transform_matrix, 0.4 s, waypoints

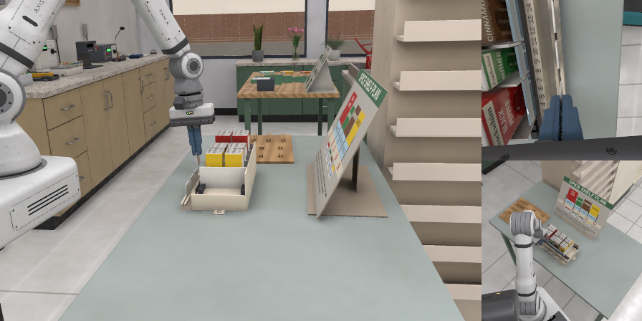R 392 -313 83, 1 -7 -100, -16 98 -7, 1. Base. Camera -710 -741 418, 92 26 -30, 26 -97 -2
matrix: -0.987 -0.157 0.013 0.392 -0.158 0.985 -0.071 -0.313 -0.002 -0.072 -0.997 0.083; gripper: 0.001
base: 0.000 0.000 0.000

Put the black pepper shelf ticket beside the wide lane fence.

matrix: -0.987 -0.158 0.013 0.391 -0.159 0.985 -0.070 -0.316 -0.001 -0.071 -0.997 0.071; gripper: 0.000
